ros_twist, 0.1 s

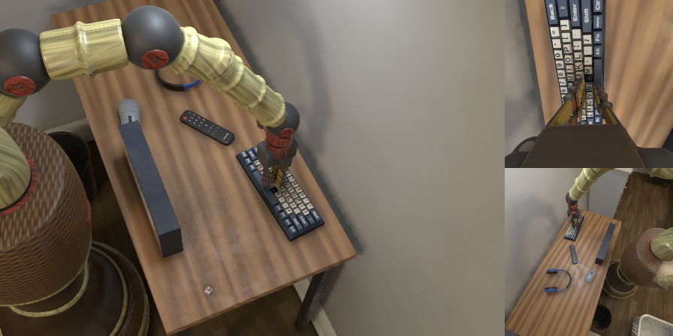R 681 69 53, 0 0 -100, -92 -38 0, 20. Base. Camera 456 -691 1401, 11 51 -85, 99 -13 5

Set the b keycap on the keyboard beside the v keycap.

twist: {linear: {x: 0.001, y: -0.001, z: 0.017}, angular: {x: 0.00, y: -0.04, z: 0.00}}
gripper: {position: 0.020}
cmd_vel: {linear: {x: 0.000, y: 0.000}, angular: {z: 0.00}}
